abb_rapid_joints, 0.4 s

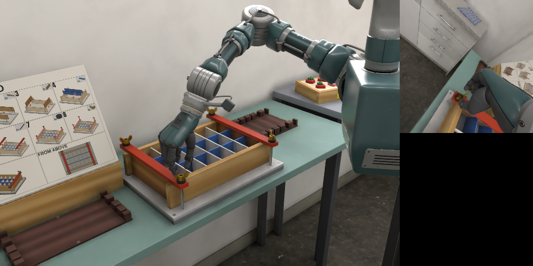R joints 111 31 -114 110 86 -39 29, 506 54 132, 0 0 -100, 58 81 0, 14, tips 15 26 125, 15 67 126, 6 44 74, -10 40 66, -21 39 60. Torso joints 639. Base. Camera 274 926 660, 18 -88 -43, -98 -19 -3
MoveAbsJ [111.2,31.1,-113.7,109.5,85.5,-38.6,28.8], vmax, fine, tool0;
g_MoveTo 14.1;
Set_thumb [14.7,26.3,124.8];
Set_index [15.4,67.2,125.6];
Set_middle [6.1,43.7,74.0];
Set_ring [-9.9,40.2,65.8];
Set_little [-21.0,38.6,59.9];
Set_torso [638.7];
Set_base [0.0,0.0,0.0];

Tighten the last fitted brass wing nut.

MoveAbsJ [111.2,31.4,-113.9,109.7,85.1,-38.5,29.1], vmax, fine, tool0;
g_MoveTo 14.2;
Set_thumb [14.8,26.3,124.7];
Set_index [15.2,67.5,125.6];
Set_middle [5.7,44.0,74.4];
Set_ring [-10.0,39.9,66.2];
Set_little [-20.7,38.7,60.1];
Set_base [-0.1,0.2,0.0];
